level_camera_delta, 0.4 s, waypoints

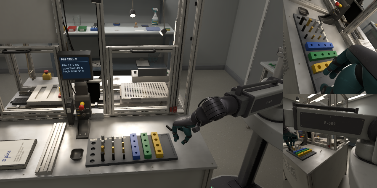R 179 645 760, 0 100 0, -74 0 67, 18, tips 15 31 122, 24 63 123, 6 65 123, -9 32 79, -18 33 70. Base. Camera 1718, 1 49 87, 100 -2 0

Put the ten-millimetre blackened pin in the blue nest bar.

R414530515500498500492t501509498i500496499m500496499r500499499l500500500 B500500500
